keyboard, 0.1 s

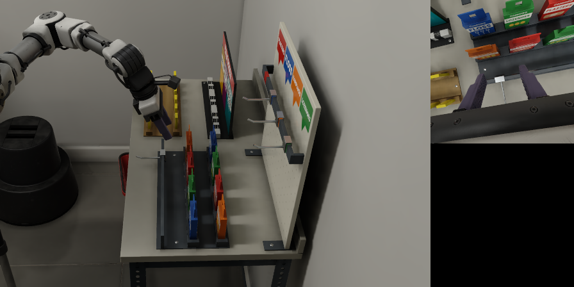R -78 823 1127, 42 91 3, 9 -1 -100, 56. Base. Camera 971, 4 61 79, 100 -6 0

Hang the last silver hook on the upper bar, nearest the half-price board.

> a12 f19 w3
